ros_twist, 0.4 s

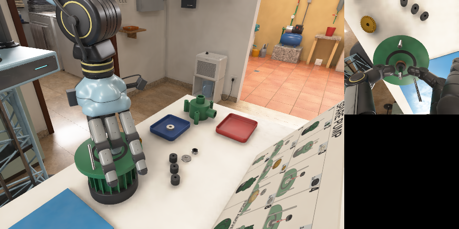R 624 -82 143, -1 0 -100, 78 -62 -1, 28, tips 0 -27 158, 30 124 157, 0 24 160, -30 124 157. Base. Camera 896 -412 467, -29 81 -51, 94 35 3

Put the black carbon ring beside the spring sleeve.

twist: {linear: {x: 0.001, y: 0.000, z: -0.008}, angular: {x: 0.00, y: 0.00, z: 0.00}}
gripper: {position: 0.026}
thumb: {thumb_x: 0.000, thumb_y: 0.007, thumb_z: 0.000}
index: {index_x: 0.000, index_y: 0.000, index_z: 0.000}
middle: {middle_x: 0.000, middle_y: -0.005, middle_z: 0.000}
ring: {ring_x: 0.000, ring_y: 0.000, ring_z: 0.000}
cmd_vel: {linear: {x: 0.000, y: 0.000}, angular: {z: 0.000}}
